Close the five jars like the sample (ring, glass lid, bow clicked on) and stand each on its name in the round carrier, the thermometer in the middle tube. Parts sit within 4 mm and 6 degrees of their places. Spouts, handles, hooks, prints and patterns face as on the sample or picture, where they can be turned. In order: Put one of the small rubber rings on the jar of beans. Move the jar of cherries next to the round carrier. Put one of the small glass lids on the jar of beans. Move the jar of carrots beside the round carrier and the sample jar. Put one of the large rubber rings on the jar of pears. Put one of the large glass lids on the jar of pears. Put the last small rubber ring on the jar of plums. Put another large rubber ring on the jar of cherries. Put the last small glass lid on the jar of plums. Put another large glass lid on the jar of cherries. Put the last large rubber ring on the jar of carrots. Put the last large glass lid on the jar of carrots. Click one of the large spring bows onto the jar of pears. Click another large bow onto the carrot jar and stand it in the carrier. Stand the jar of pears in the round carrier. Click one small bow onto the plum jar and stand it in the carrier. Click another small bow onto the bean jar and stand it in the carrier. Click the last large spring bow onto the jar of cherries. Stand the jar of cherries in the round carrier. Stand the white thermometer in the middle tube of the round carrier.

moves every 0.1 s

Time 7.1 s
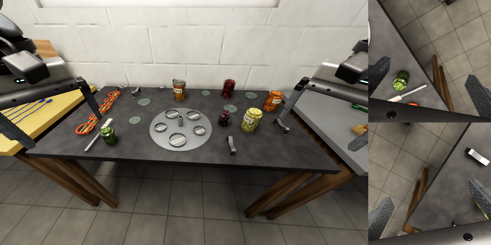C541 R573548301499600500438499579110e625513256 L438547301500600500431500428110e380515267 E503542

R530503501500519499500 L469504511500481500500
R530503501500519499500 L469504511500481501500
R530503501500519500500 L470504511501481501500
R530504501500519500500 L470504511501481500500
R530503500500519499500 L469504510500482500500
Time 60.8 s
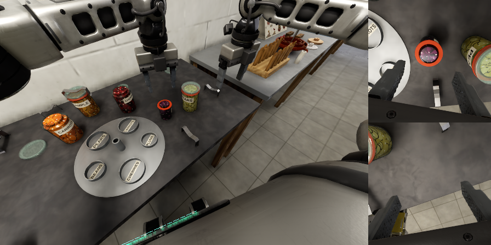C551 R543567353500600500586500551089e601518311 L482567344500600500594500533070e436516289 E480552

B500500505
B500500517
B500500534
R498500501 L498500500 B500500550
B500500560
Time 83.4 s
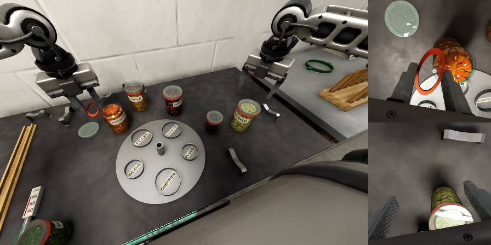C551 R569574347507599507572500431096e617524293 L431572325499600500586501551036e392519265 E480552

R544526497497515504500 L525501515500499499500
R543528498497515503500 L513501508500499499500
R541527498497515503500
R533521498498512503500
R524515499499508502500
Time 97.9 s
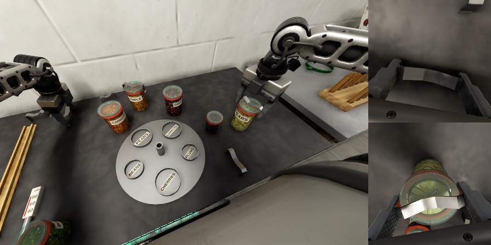C551 R558579331500600500557500418082e618526290 L378601342479598496478499598081e402534274 E480552

hold
hold
hold
L504490498500502500500
L510479497500504500500
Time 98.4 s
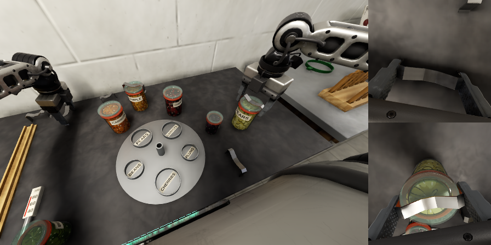C551 R558577331500600500557500418082e618526290 L379598341479598497480499598081e401533273 E480552

R500498500 L521472495500509500500
L532470494499513499500
L538470492499515499500
L540472492500516500500
L541473491500517500500
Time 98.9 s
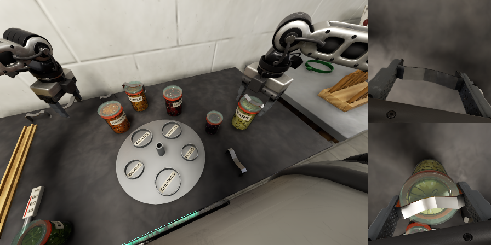C551 R558577331500600500557500418082e618526291 L397583338479598502506499600081e394524267 E480552

L542473491499517500500
L541473492499517500500
L542474492500517499500
L542478491500517499500
L542482491500517500500
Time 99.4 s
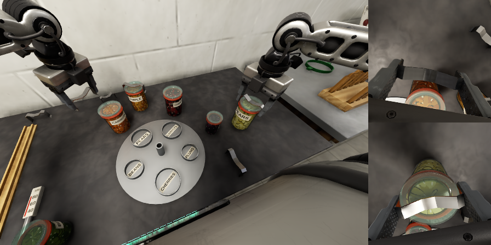C551 R558577331500600500557500418082e618526291 L420569333481598508538500593081e394517266 E480552

L542489492499517500500
L541495492499516500500
L532498494500512500500
L522499495500509500500
L511500497
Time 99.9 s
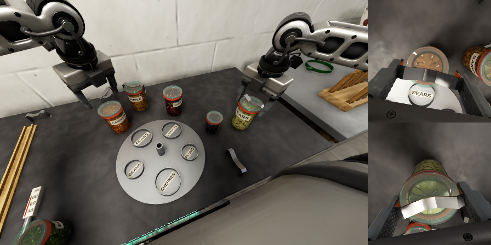C551 R558577331500600500557500418082e618526291 L437567330483598512558501581081e398515270 E480552

hold
L500500500500500499500
hold
L499502500
L499510499e499500499
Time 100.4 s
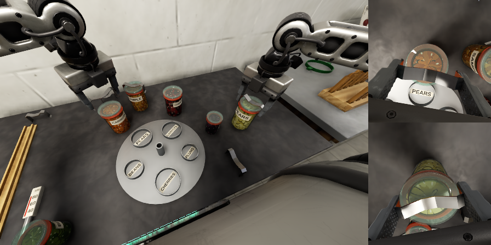C551 R558577331500600500557500418082e618526291 L437568330483598512559500581081e398515270 E480552

L499519498e498505499
L499522499501500500500
L500521500
L500519500
L500517500
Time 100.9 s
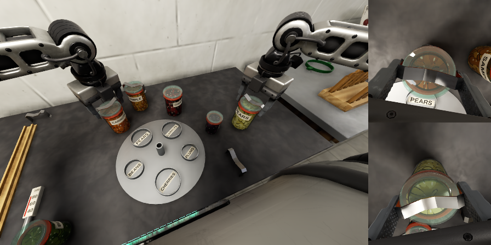C551 R558577331500600500557500418082e618526291 L437578330483598513559499581081e397519270 E480552

L499516500
L499516500
L498516500
hold
L498516500
hold
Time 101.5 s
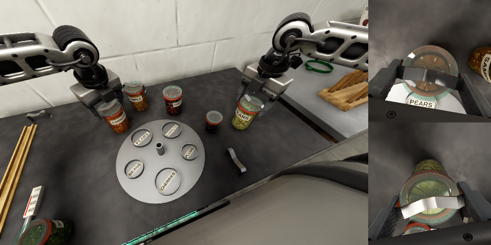C551 R558577331500600500557501418082e618526291 L437579330482597514559499581081e397520271 E480552

L499515500
L499508500
L499500500
L500493499
L500487499
L500487500
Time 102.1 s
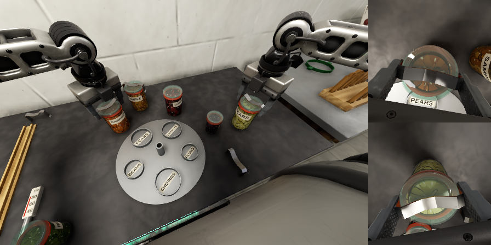C551 R558577331500600500557500418082e618526290 L437577329484598512559500581081e397519270 E480552

L500492500
hold
hold
L509490499
L519483498
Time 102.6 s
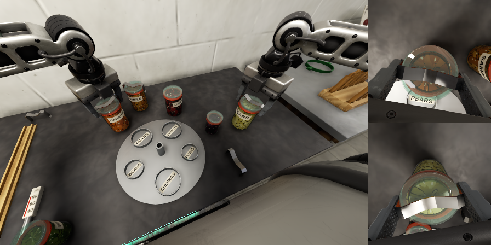C551 R558577331500600500557500418082e618526290 L437576329483598512558500581081e398518270 E480552

L533483496
L543488495
L549493495
L550497495500500501500
L550499494
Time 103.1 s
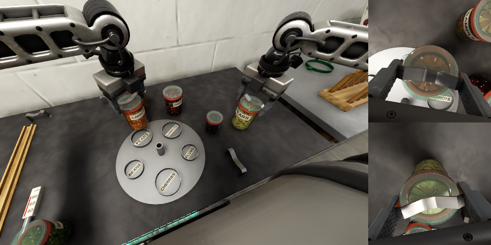C551 R558577331500600500557500418082e618526290 L461570327483598512559500581081e411515280 E480552

L550498494
L549498494
L546499495
L537500496501501500500
L526501497
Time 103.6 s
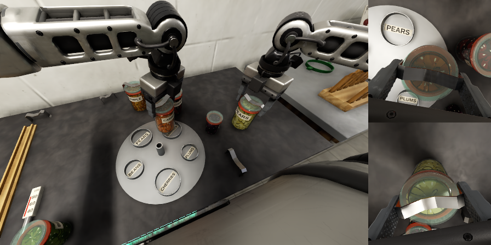C551 R558577331500600500557500418082e618526290 L486571325482598513559500581081e430515287 E480552

L513500498
hold
hold
L499504500
L499509500500499501500
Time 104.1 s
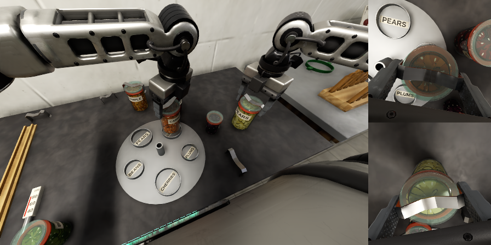C551 R558577331500600500557500418082e618526290 L489572325483598513559500581081e432515288 E480552

L499511499
L500509499500500500500
L500508499
L500507500
L500504500
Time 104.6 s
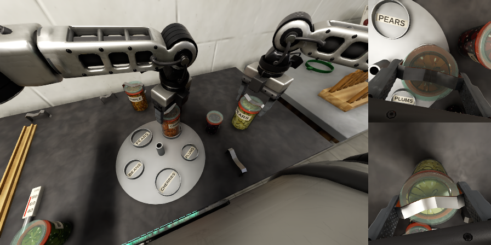C551 R558577331500600500557500418082e618526290 L489578325482598513559500581081e433519289 E480552

hold
hold
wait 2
L500499498
hold
L500499498
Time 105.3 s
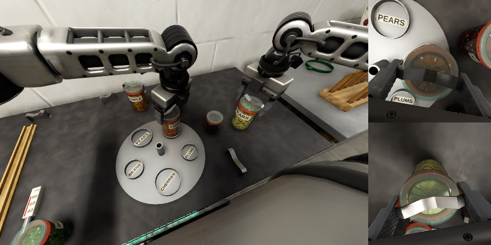C551 R558577331500600500557500418082e618526290 L489578324482597513559500581081e432518289 E480552

hold
hold
L499499499499500500512
hold
hold
hold
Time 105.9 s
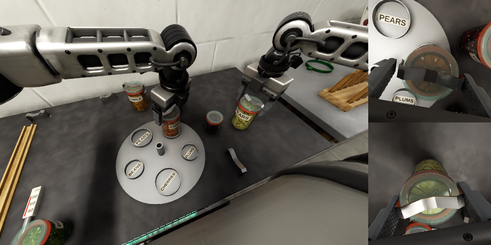C551 R558577331500600500557500418082e618526291 L489578324482598513559500581093e432518289 E480552

hold
hold
R496486499500498500500 L499488500
R491473498500495500500 L495475500
R486460497500492500500 L480471502501502501500
R481452497500490500500 L464476504501504502500
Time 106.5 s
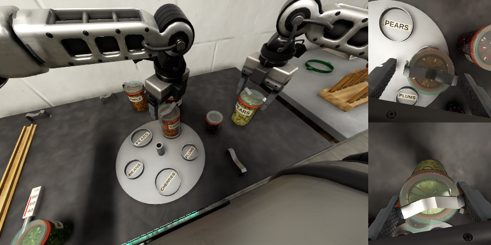C551 R555567331500600500562500422082e616524294 L485570325482597513560500580093e429514287 E480552

R475455496500487500500e483481522 L452487505501505502500
R470465495500484500500 L447497505501505501485
R468477495500482500500 L446504506501506501500
R467485495500481500500 L446508506501506502500
R467489495500482500500 L446509506502506502500e465502477
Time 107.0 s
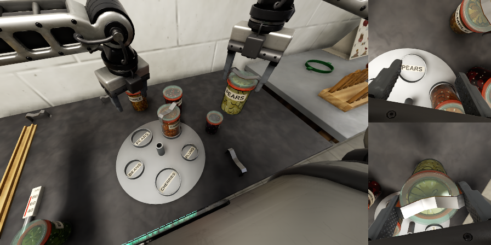C551 R541552328500600500581500441082e605515306 L460568327481597517567500574078e408514278 E480552

R467489494500482500500 L447509506502505502500
R467488494501481500500 L447509506502505502500
R468488494500481500500 L447510506501506502500
R467488494500482500500 L447510506501506501500
R467489495500482500500 L447510506502505501500
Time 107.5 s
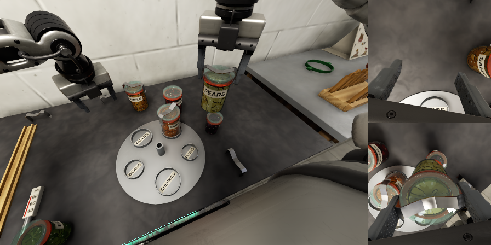C551 R522546325500600500597500476082e590510317 L429573331480596522575500566078e392517264 E480552

R467491495500482500500 L446510506502505502500
R468493494500482501500 L447509506502506502500
R468495494500481501500 L447509506502506501500
R468497494500481500500e469493509 L447509505502505501500
R467498495501482500500e469493507 L447509506502505501500
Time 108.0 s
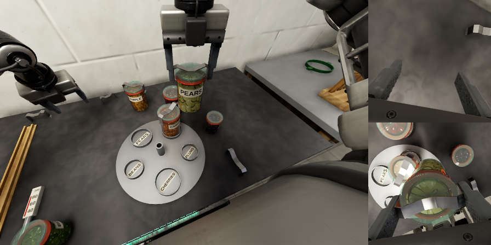C551 R506543322500600500600500508082e574506323 L402578334481594527581500559078e383522252 E480552

R467498495501482500500e469495506 L447510506502506502500
R467498495500482500500e468496505 L448510506502506502500
R467498494500482500500 L448509506502506501500
R468498494500482501500 L447509506502506501500
R468498494500481501500 L447509506502505501500
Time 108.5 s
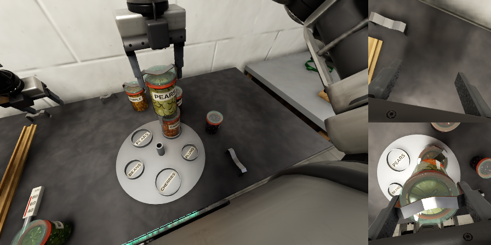C551 R486543319500600500590500544082e556504326 L371584338482593532587500549078e381526248 E480552

R468498495500481500500 L448509506502505502500
R467499495500482500500 L451509506503506502500
R467501494500482500500 L460507505502505501500
R469506494500482501500 L472505504501503501500
R475523496501486501500 L486502502
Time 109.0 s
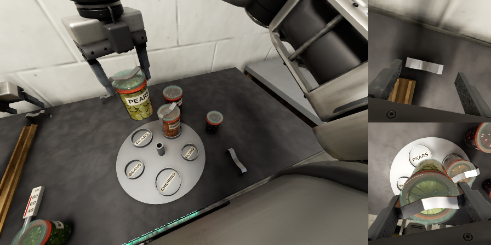C551 R468545316500600500569500572082e538505325 L347589340484592537591500541078e384531254 E480552

R483540497501490500500 L495500501
R489549498500493500500
R493548499500496500500
R495539499500497500500
R497527498
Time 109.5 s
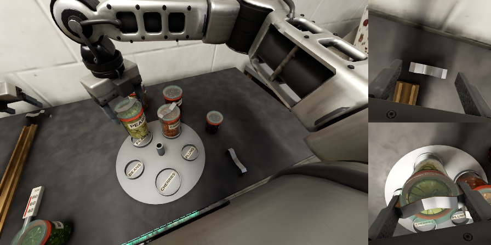C551 R462569315500600501559500581082e533517326 L346589341483591537591500541078e385531255 E480552

R499512499
R500502500
hold
hold
R500503499 L501507500500501500500
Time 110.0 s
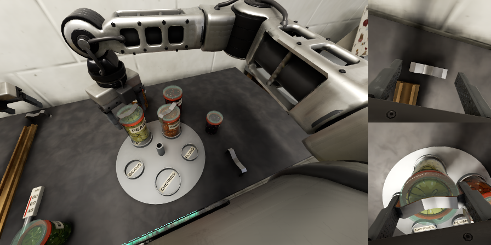C551 R461573315500600501559500581082e533519326 L346589341483591537591500541078e385531255 E480552

R500509499 L501515500
R500512500499499500500 L501521500
R500510500 L500523500
R501508500 L500520500501500500500
R501506500 L501515500
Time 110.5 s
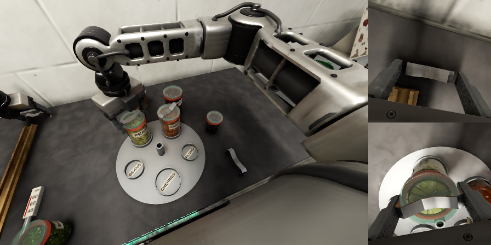C551 R461579315500600500558500581082e533523326 L346600341484591538592500540078e386536256 E480552

R500503500 L500508499
hold
hold
L500500500500500500460
L500500500500500500460
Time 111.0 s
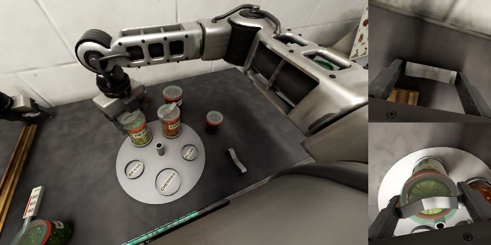C551 R461580315500600500558500581082e533523326 L346601341484591538592500540065e386537256 E480552

L500499500500500500460
L500499500500500500490
L500499500500500500490
L500500500500500500490
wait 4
R500501500500500500512
hold
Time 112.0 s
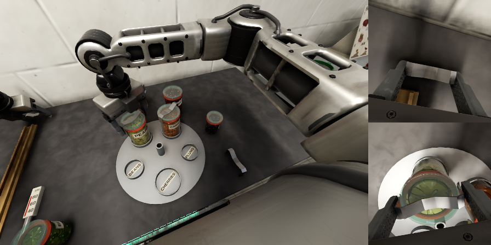C551 R461580315499600500558500581094e533523327 L346601341484591538592500540063e386537257 E480552

hold
hold
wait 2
R501488500 L503487500500501500500
R504476501 L509475499500503500500
R514469504 L525470498500506500500e488479482
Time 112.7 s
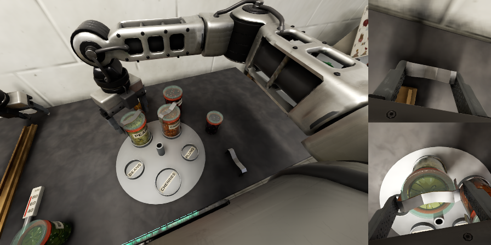C551 R462575316500600500558500581094e534521327 L348596341484591538592500538063e385535254 E480552

R527471509 L541474497500510500500
R539481513 L551478497499513500500
R547493516 L554482496499514499500
R549499517 L554484497500514499500
R549501516 L554484496500513499500
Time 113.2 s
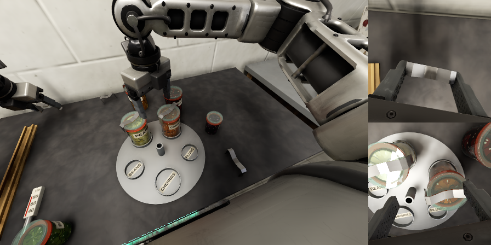C551 R480567322499600500558500581094e555518329 L371586339492591540598500519063e380528245 E480552

R549501516 L554484496500513500500
R550500517 L554485496500514500500
R549500517 L554484497500514499500
R549500516 L555484497499514499500
R549500517 L554484496499514500500e505489510
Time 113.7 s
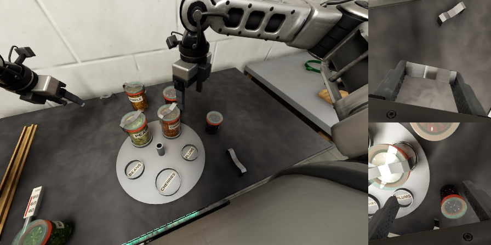C551 R507567331499600500558501581094e581521323 L400577337502591541600500494063e380524246 E480552

R549500517e541501479 L554484496500514500500
R549500516 L554484496500514500500
R549500516 L554484496500514499500
R549501517 L554485496500513499500
R549501517 L554486495500513500500
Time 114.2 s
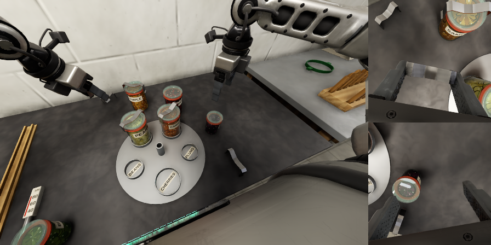C551 R536567341499600500558501581094e602522311 L433567335514591539594500466063e384519254 E480552

R550501517 L554488495500514500500
R550500517 L555491496500514500500
R549500517 L556496496500514500500
R549500517 L556498495500514500500e524493526
R548501516 L555500495500515499500
